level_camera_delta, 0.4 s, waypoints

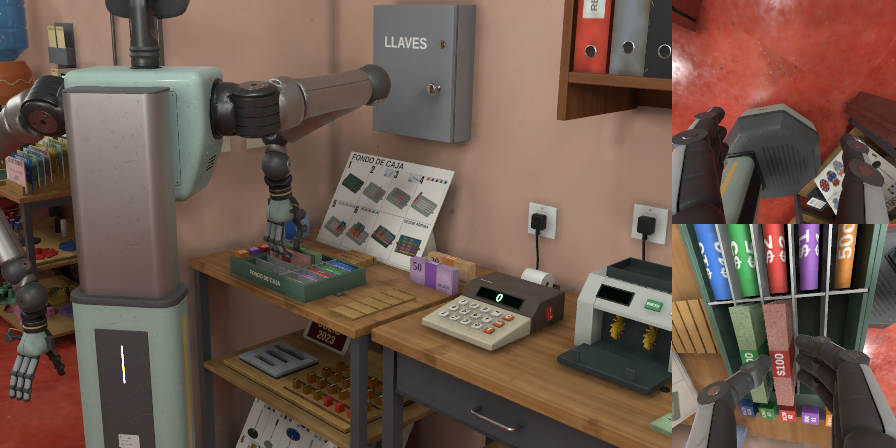R -126 633 2075, 12 99 12, -74 17 -65, 28, tips 0 -24 145, 23 21 146, 0 22 147, -23 22 147. L -765 945 1914, 0 100 0, 39 0 92, 126, tips 0 76 145, 23 -74 147, 0 -74 147, -23 -74 147. Base. Camera 1518, 0 26 96, 100 0 0

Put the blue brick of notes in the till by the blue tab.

R497473559503481497509t500496500i500505500m500504500r500504500 L500500500 B500500500
